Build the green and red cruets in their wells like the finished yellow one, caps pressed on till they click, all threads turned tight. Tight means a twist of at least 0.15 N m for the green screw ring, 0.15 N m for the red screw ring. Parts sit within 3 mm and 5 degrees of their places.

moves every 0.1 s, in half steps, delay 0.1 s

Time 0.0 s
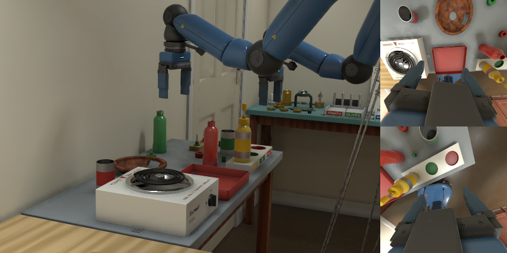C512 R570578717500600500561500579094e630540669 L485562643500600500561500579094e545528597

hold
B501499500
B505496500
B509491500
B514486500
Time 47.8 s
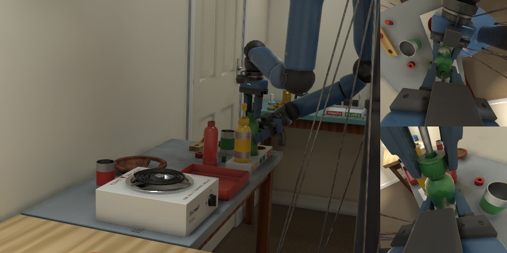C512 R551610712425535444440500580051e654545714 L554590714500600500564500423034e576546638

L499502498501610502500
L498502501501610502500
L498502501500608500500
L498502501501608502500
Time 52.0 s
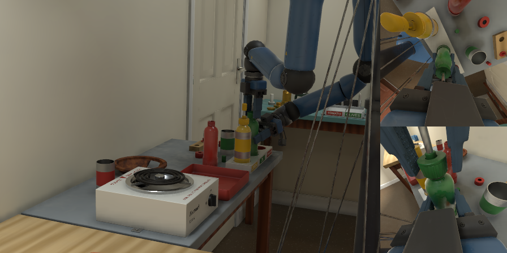C512 R551610712425535444440500580051e654545714 L554590714500600500453500588046e576546638

L500500500500392500500
L500500500500392500500
L500498500499398498500
L500498500500438500500
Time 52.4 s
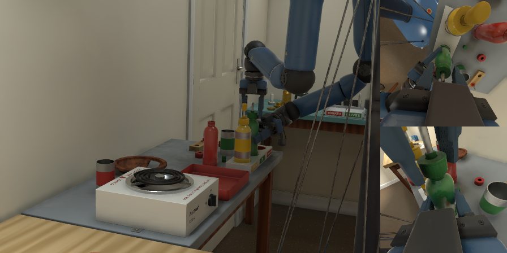C512 R551610712425535444440500580051e654545714 L554590714500600500401500516046e576546638

L500500500500478500500
hold
L500500500500500500484
hold
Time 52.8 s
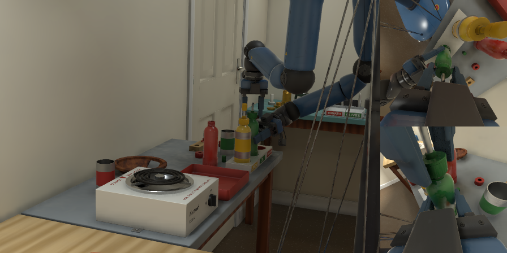C512 R551610712425535444440500580051e654545714 L554590714500600500400500497046e576546638

hold
hold
hold
L499500498500500500493
L499500498500508500500
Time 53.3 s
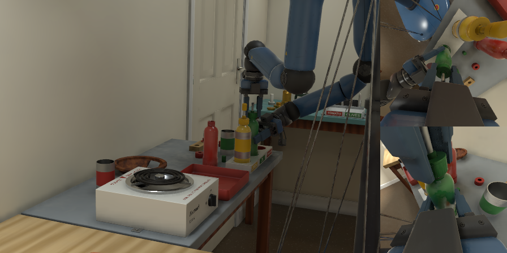C512 R551610712425535444440500580050e654545714 L554590714500600500400500497035e576546638

L500500500500546500504
L500500500500586500500
L500500500500604500500
L499500498500608500500
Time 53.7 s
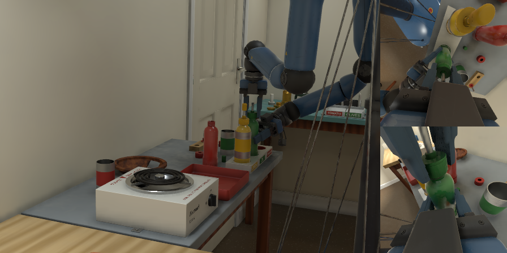C512 R551610712425535444440500580050e654545714 L554590714500600500405500531035e576546638

L499500498500610500500
L500500500501608502500
L500500500501608502500
L500500500500608500500
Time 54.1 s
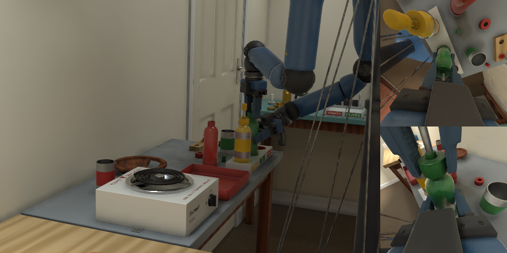C512 R551610712425535444440499580050e654545714 L554590714500600501449500586035e576546638

L500500500500608500500
L500500500501608502500
L500500500501608502500
L500500500500610500500
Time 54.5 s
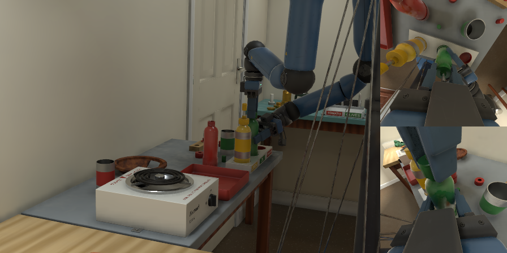C512 R551610712425535444440499580050e654545714 L554590714500600500528500596035e576546638

L500500500500608500500
L500502500501608502500
L500502500501608502500
L499502498500608500500
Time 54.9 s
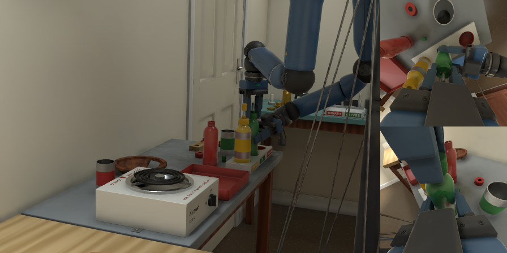C512 R551610712425534444440499580050e654545714 L554590714500600500593500536035e576546638

L499502498500608500500
L499502498500608500500
L500502500500608500500
L500502500501608502500
